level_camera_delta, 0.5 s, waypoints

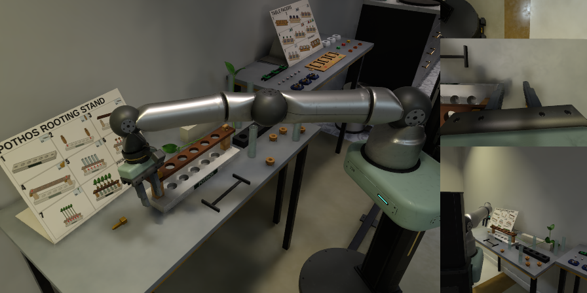R -182 627 675, 18 98 -12, -55 0 -84, 38. Camera 1523, 0 57 82, 100 0 0

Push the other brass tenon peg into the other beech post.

R483518498496568496500
